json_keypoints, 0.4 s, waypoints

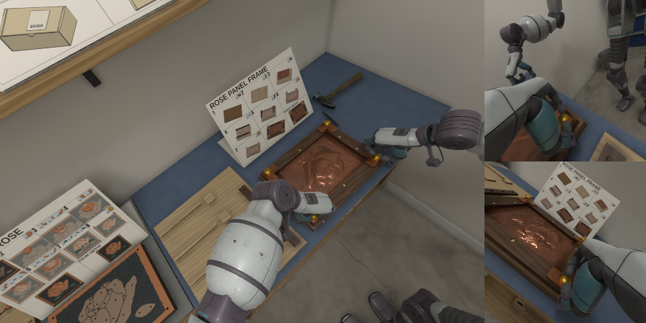R 527 -221 848, 4 3 -100, 96 27 5, 9, tips 24 37 133, 26 78 135, 9 55 84. L 485 106 846, -1 -4 -100, 32 95 -4, 9, tips 27 -37 133, 27 -78 135, 9 -55 80. Base. Camera 341 328 1607, 52 -16 -84, -52 -84 -16
{"right": {"points": [522.2, -224.4, 968.0, 513.4, -225.1, 847.5, 541.0, -217.3, 848.8], "thumb": [23.6, 37.1, 132.7], "index": [26.3, 78.0, 134.6], "middle": [9.0, 54.5, 83.9]}, "left": {"points": [485.2, 111.1, 965.7, 489.2, 119.9, 845.2, 479.9, 92.1, 846.5], "thumb": [26.9, -36.7, 133.1], "index": [26.6, -78.2, 135.0], "middle": [9.0, -54.6, 79.8]}, "base": [0.0, 0.0, 0.000]}

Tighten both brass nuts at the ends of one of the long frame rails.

{"right": {"points": [520.9, -219.3, 965.5, 515.4, -216.4, 845.1, 536.9, -229.0, 846.4], "thumb": [24.7, 39.4, 132.4], "index": [26.4, 75.9, 134.1], "middle": [9.0, 54.2, 84.4]}, "left": {"points": [488.9, 105.9, 964.8, 492.3, 107.7, 844.5, 474.2, 99.1, 845.5], "thumb": [24.7, -42.9, 131.0], "index": [27.6, -72.4, 132.8], "middle": [9.0, -55.1, 79.2]}, "base": [0.2, 0.1, 0.000]}
